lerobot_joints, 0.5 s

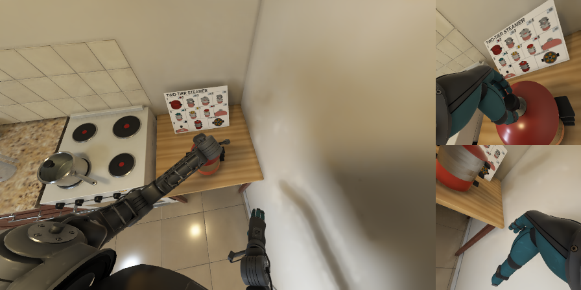R joints -44 15 -27 130 -38 -47 28, 267 -132 988, 16 -15 -98, 97 20 13, 96, tips 15 -12 123, 21 106 124, 4 106 125, -13 107 122. L joints 10 15 -26 106 -20 -102 76, 494 237 1056, 0 0 -100, -55 -84 0, 42, tips 15 -18 124, 23 -76 125, 6 -76 126, -10 -40 66. Torso joints 686. Base. Head 25 63. Camera 217 27 1750, 41 19 -89, 43 -90 0
{"right_j1.pos": -44.0, "right_j2.pos": 14.7, "right_j3.pos": -27.0, "right_j4.pos": 129.6, "right_j5.pos": -38.0, "right_j6.pos": -46.8, "right_j7.pos": 28.4, "right_grip.pos": 100, "right_thumb_x.pos": 15.0, "right_thumb_y.pos": -12.0, "right_thumb_z.pos": 123.1, "right_index_x.pos": 21.1, "right_index_y.pos": 105.7, "right_index_z.pos": 124.2, "right_middle_x.pos": 4.0, "right_middle_y.pos": 106.4, "right_middle_z.pos": 125.3, "right_ring_x.pos": -12.5, "right_ring_y.pos": 106.7, "right_ring_z.pos": 121.6, "left_j1.pos": 9.7, "left_j2.pos": 14.9, "left_j3.pos": -25.5, "left_j4.pos": 106.0, "left_j5.pos": -19.7, "left_j6.pos": -102.1, "left_j7.pos": 76.3, "left_grip.pos": 44, "left_thumb_x.pos": 15.0, "left_thumb_y.pos": -18.2, "left_thumb_z.pos": 124.1, "left_index_x.pos": 23.3, "left_index_y.pos": -75.8, "left_index_z.pos": 125.4, "left_middle_x.pos": 6.4, "left_middle_y.pos": -75.7, "left_middle_z.pos": 125.6, "left_ring_x.pos": -10.0, "left_ring_y.pos": -40.4, "left_ring_z.pos": 65.9, "t1.pos": 685.9, "forward.pos": 0.0, "left.pos": 0.0, "turn_left.pos": 0.0, "pan.pos": 25.3, "tilt.pos": 63.1}

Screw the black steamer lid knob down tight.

{"right_j1.pos": -44.0, "right_j2.pos": 14.8, "right_j3.pos": -27.0, "right_j4.pos": 129.6, "right_j5.pos": -38.0, "right_j6.pos": -46.8, "right_j7.pos": 28.5, "right_grip.pos": 100, "right_thumb_x.pos": 14.9, "right_thumb_y.pos": -12.0, "right_thumb_z.pos": 123.1, "right_index_x.pos": 21.1, "right_index_y.pos": 105.6, "right_index_z.pos": 124.3, "right_middle_x.pos": 3.9, "right_middle_y.pos": 106.3, "right_middle_z.pos": 125.3, "right_ring_x.pos": -12.6, "right_ring_y.pos": 106.7, "right_ring_z.pos": 121.6, "left_j1.pos": 9.3, "left_j2.pos": 15.7, "left_j3.pos": -25.7, "left_j4.pos": 106.6, "left_j5.pos": -18.8, "left_j6.pos": -100.7, "left_j7.pos": 74.9, "left_grip.pos": 28, "left_thumb_x.pos": 15.0, "left_thumb_y.pos": -23.2, "left_thumb_z.pos": 124.1, "left_index_x.pos": 23.3, "left_index_y.pos": -66.5, "left_index_z.pos": 125.4, "left_middle_x.pos": 6.4, "left_middle_y.pos": -64.5, "left_middle_z.pos": 125.6, "left_ring_x.pos": -10.0, "left_ring_y.pos": -40.4, "left_ring_z.pos": 66.0, "t1.pos": 685.9, "forward.pos": 0.0, "left.pos": 0.0, "turn_left.pos": 0.0, "pan.pos": 25.3, "tilt.pos": 63.0}
